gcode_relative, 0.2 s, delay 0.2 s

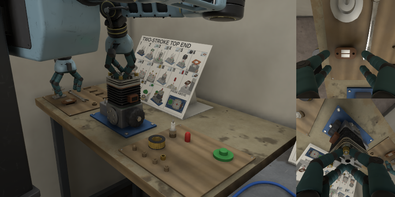R 347 28 195, 27 15 -95, -48 88 0, 9, tips 19 -11 131, 19 14 132, -19 7 130, -19 -5 130. L 359 360 62, 0 0 -100, 98 -21 0, 64, tips 18 40 131, 19 -40 131, -19 -40 131, -19 40 131. Base. Camera -278 -561 412, 74 57 -34, 61 -79 0

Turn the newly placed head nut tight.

T1 G91 G1 X-5.1 Y3.1 Z0.5 A0.0 B0.0 C20.1 S22.6
T1 M100 (thumb) 0.0 -2.8 0.1
T1 M100 (index) 0.0 1.9 -0.3
T1 M100 (middle) 0.0 5.9 0.1
T1 M100 (ring) 0.0 -7.3 0.2
T2 G91 G1 X0.0 Y0.0 Z0.0 A0.0 B0.0 C0.0 S64.1
